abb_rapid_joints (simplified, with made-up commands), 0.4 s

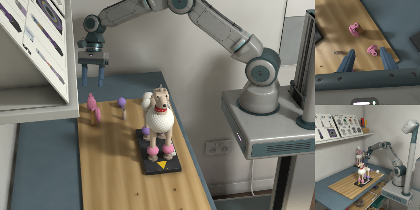R joints 28 49 10 68 22 68 88, 677 -146 143, 12 46 -88, 88 -45 -11, 55. Torso joints 531. Camera 680 1471 1037, -13 -84 -53, -99 15 0
MoveAbsJ [28.5,49.1,10.2,68.2,22.5,68.2,87.7], v10, fine, tool0;
g_MoveTo 55.4;
Set_torso [531.4];

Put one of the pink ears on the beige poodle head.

MoveAbsJ [14.6,34.8,-0.9,89.7,23.8,46.1,120.6], v300, fine, tool0;
